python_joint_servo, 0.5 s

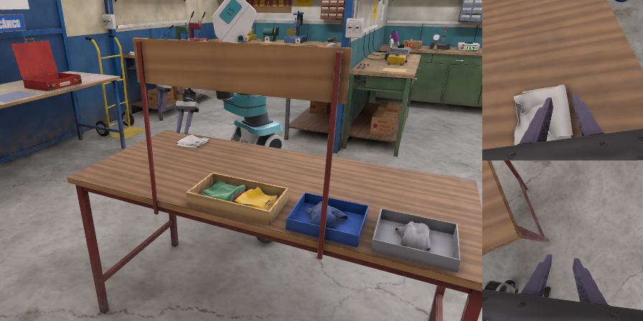R joints -49 122 42 113 98 -60 46, 468 -297 895, 21 6 -98, 2 -100 -6, 44. L joints 85 16 -94 101 57 -103 114, 504 94 862, 42 33 -85, 53 -85 -7, 41. Torso joints 310. Base. Camera 1278 1944 1523, -49 -78 -39, -85 53 0
right.servo_j([-0.862, 2.137, 0.727, 1.967, 1.713, -1.053, 0.799])
right.gripper.move(0.044)
left.servo_j([1.488, 0.274, -1.649, 1.762, 0.999, -1.796, 1.996])
left.gripper.move(0.041)
torso.move(0.310)
base.move(0.000, 0.000, 0.000)

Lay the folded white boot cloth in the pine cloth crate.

left.servo_j([1.455, 0.274, -1.669, 1.751, 0.966, -1.777, 2.009])
